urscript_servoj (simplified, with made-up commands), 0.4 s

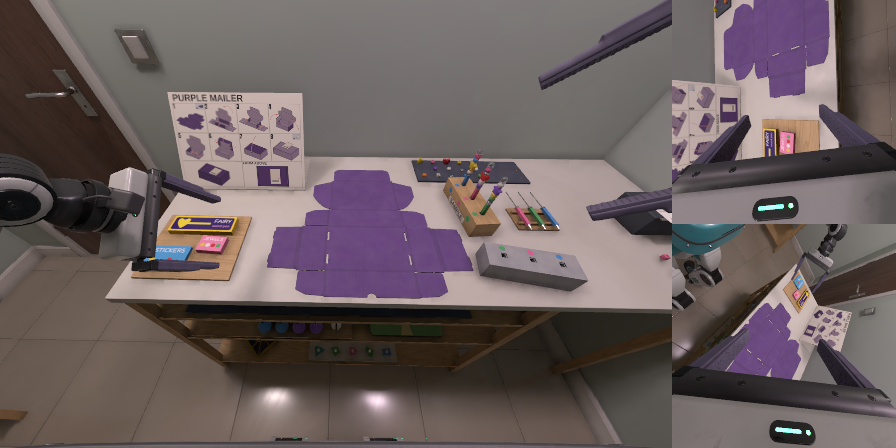R joints 21 121 0 116 -19 65 -113, 363 -238 1205, 27 67 -69, 68 37 63, 128. L joints 24 67 -18 126 74 -72 132, 464 254 954, 46 -36 -81, -88 -10 -46, 128. Torso joints 360. Base. Head 0 48. Camera 149 0 1327, 67 0 -74, 0 -100 0
right: servoj([0.3672, 2.1033, -0.0064, 2.0231, -0.3297, 1.1310, -1.9658])
right: rq_move(0)
left: servoj([0.4112, 1.1721, -0.3158, 2.1971, 1.2924, -1.2527, 2.3082])
left: rq_move(0)
set_torso([0.360])
set_base([0.000, 0.000, 0.0000])
set_head([0.0010, 0.8392])

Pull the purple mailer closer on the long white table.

right: servoj([0.5141, 1.9467, -0.2951, 2.1091, -0.0822, 0.6909, -1.5091])
left: servoj([0.4126, 1.1714, -0.3167, 2.1972, 1.2914, -1.2543, 2.3091])
set_base([0.000, 0.000, 0.0003])
set_head([-0.0011, 0.8381])
